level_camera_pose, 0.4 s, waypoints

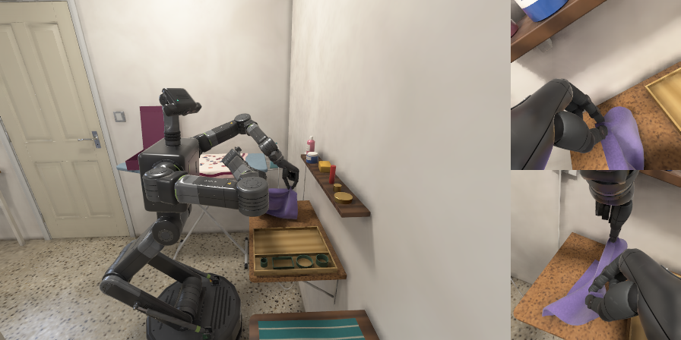R 4 477 987, 0 93 37, 100 -1 2, 0, tips 16 39 124, 17 55 125, 6 45 63, -10 43 56, -22 42 51. L 161 478 991, 1 98 -18, -100 1 -3, 0, tips 17 -37 124, 19 -53 124, 7 -45 63, -10 -43 56, -22 -42 51. Base. Camera 643, -1 36 93, 100 2 0
R501619497500593537600499502000t500500500i500500500m500500500r500500500l500500500 L540619498501598482400501497000t500500500i500500500m500500500r500500500l500500500 B500500500

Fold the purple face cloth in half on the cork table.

R501629487500593537600499502000t500507498i501492497l500500501 L540629488502598482400501497000t501483493i500513494
